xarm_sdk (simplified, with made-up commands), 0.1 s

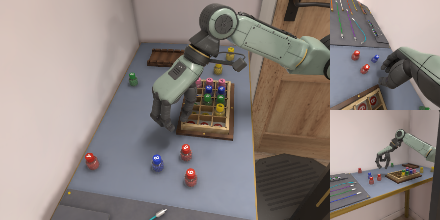R 84 506 90, -2 5 -100, -31 95 5, 26, tips 20 33 149, 30 78 150, 9 79 150, -14 49 79. Base. Camera -350 592 574, 70 -9 -71, -21 -97 -8
arm.set_servo_cartesian([84.1, 506.4, 90.3, 177.0, -0.3, -161.9])
arm.set_gripper_position(192)
arm.move_thumb(19.5, 33.3, 149.2)
arm.move_index(30.4, 78.2, 150.3)
arm.move_middle(8.5, 78.8, 149.7)
arm.move_ring(-13.9, 48.6, 79.3)
base.move(0.0, 0.0, 0.0)

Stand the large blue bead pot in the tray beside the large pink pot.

arm.set_servo_cartesian([53.3, 543.1, 90.1, 176.2, -0.1, -161.9])
arm.set_gripper_position(191)
arm.move_thumb(19.8, 33.0, 149.2)
arm.move_index(30.9, 79.0, 150.4)
arm.move_middle(8.5, 78.6, 149.7)
arm.move_ring(-13.9, 48.6, 79.4)
base.move(0.1, 0.0, 0.0)
